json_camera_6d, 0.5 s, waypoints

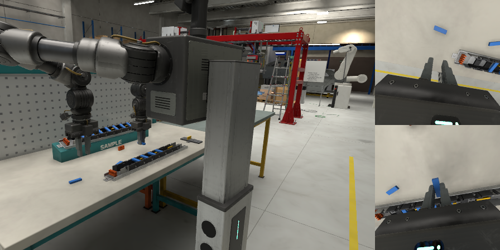R -253 93 1298, -4 97 24, 54 -18 82, 14. L -403 106 917, -4 97 23, 56 -17 81, 22. Base. Camera 476, 4 -97 -23
{"right": {"position": [-0.253, 0.093, 1.298], "rotation": [-0.843, -0.160, 0.514, 0.537, -0.178, 0.824], "gripper": 0.014}, "left": {"position": [-0.403, 0.106, 0.917], "rotation": [-0.831, -0.159, 0.533, 0.555, -0.172, 0.814], "gripper": 0.022}, "base": [0.000, 0.000, 0.000]}

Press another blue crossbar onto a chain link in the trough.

{"right": {"position": [-0.140, 0.101, 1.310], "rotation": [-0.834, -0.158, 0.529, 0.551, -0.180, 0.815], "gripper": 0.000}, "left": {"position": [-0.403, 0.105, 0.917], "rotation": [-0.831, -0.160, 0.533, 0.555, -0.171, 0.814], "gripper": 0.022}, "base": [0.000, 0.000, 0.000]}
